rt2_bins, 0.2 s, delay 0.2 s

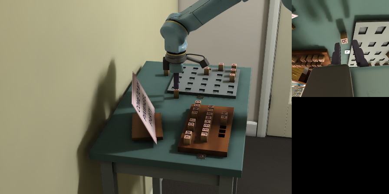R 660 28 875, 0 0 -100, 20 -98 0, 27. Camera 405 1307 1516, 24 -85 -47, -97 -25 -4

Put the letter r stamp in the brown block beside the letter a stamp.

0 128 127 122 128 128 128 216
